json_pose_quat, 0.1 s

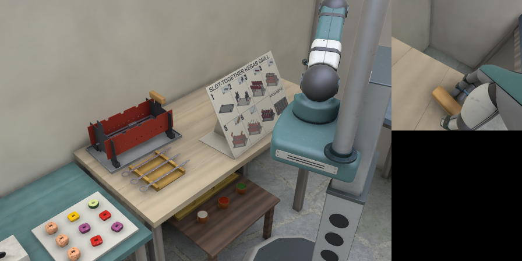R 195 -584 24, 35 20 -91, -36 -87 -33, 40, tips 14 19 125, 21 75 125, 4 74 125. Base. Camera -146 1130 1042, 40 -70 -59, -88 -48 -2
{"arm": {"position": [0.195, -0.584, 0.024], "rotation": [0.138, -0.956, 0.210, -0.153], "gripper": 0.040, "thumb": [0.014, 0.019, 0.125], "index": [0.021, 0.075, 0.125], "middle": [0.004, 0.074, 0.125]}, "base": [0.000, 0.000, 0.000]}

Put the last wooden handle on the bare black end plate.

{"arm": {"position": [0.196, -0.584, 0.023], "rotation": [0.139, -0.955, 0.211, -0.153], "gripper": 0.035, "thumb": [0.015, 0.025, 0.124], "index": [0.021, 0.070, 0.125], "middle": [0.004, 0.070, 0.126]}}
